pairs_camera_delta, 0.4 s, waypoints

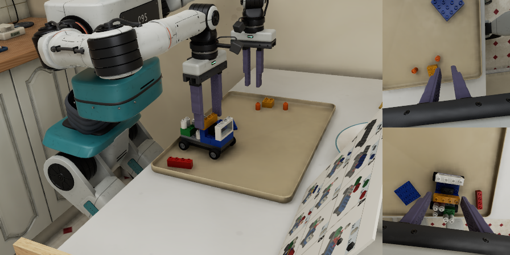R 45 -26 1070, 7 89 45, -58 41 -71, 73. L 196 -144 1299, 7 89 45, -88 -15 44, 25. Base. Camera 1310, -7 -89 -45

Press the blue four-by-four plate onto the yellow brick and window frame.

R: position x=-1 y=-8 z=-4 grip=+5 | L: position x=+0 y=+0 z=+0 | base forward=+0 left=+0 turn_left=+0.0
